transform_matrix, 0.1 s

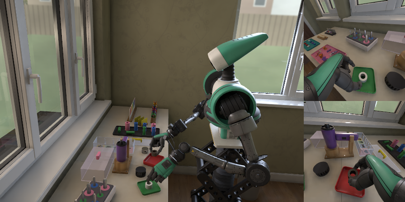R 386 -14 823, 22 45 -87, 91 -41 1, 16, tips 15 25 124, 15 68 125, 7 45 63, -10 43 56, -22 42 51. L 364 244 830, 38 -26 -89, -55 -83 0, 35, tips 15 -12 124, 15 -81 126, 6 -43 74, -10 -40 66, -22 -39 60. Base. Camera 274 1236 1563, 11 -94 -32, -99 -13 4
right matrix: 0.349 0.912 0.217 0.386 0.792 -0.410 0.452 -0.014 0.501 0.014 -0.865 0.823; gripper: 0.016; thumb: 0.015 0.025 0.124; index: 0.015 0.068 0.125; middle: 0.007 0.045 0.063; ring: -0.010 0.043 0.056; little: -0.022 0.042 0.051
left matrix: 0.740 -0.553 0.382 0.364 -0.489 -0.833 -0.258 0.244 0.461 0.004 -0.887 0.830; gripper: 0.035; thumb: 0.015 -0.012 0.124; index: 0.015 -0.081 0.126; middle: 0.006 -0.043 0.074; ring: -0.010 -0.040 0.066; little: -0.022 -0.039 0.060
base: 0.000 0.000 0.000

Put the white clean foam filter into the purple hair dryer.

right matrix: 0.349 0.912 0.217 0.386 0.792 -0.410 0.452 -0.014 0.501 0.014 -0.865 0.821; gripper: 0.001; thumb: 0.017 0.044 0.119; index: 0.018 0.050 0.120; middle: 0.007 0.044 0.063; ring: -0.010 0.042 0.056; little: -0.021 0.041 0.052
left matrix: 0.741 -0.553 0.381 0.365 -0.489 -0.833 -0.258 0.243 0.460 0.005 -0.888 0.828; gripper: 0.032; thumb: 0.015 -0.015 0.124; index: 0.015 -0.078 0.126; middle: 0.006 -0.043 0.075; little: -0.021 -0.039 0.059
